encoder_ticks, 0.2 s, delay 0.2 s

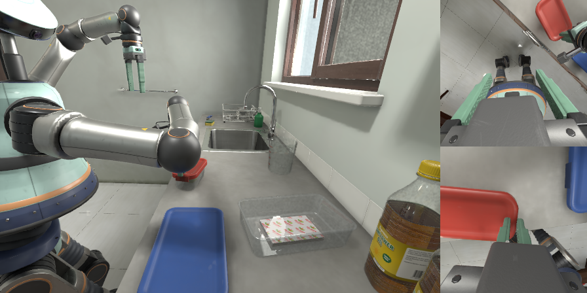R joints 81 56 -74 117 -92 101 -61, 385 -240 81, 0 -3 -100, -85 -52 2, 11. L joints 145 3 -105 72 -34 98 -114, 347 -26 351, 0 0 -100, 0 -100 0, 80. Torso joints 368. Camera 15 -791 404, 67 66 -33, 71 -71 3
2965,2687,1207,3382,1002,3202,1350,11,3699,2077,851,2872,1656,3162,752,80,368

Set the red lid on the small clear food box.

2957,2696,1212,3369,1016,3189,1330,0,3699,2077,851,2871,1656,3162,752,80,368
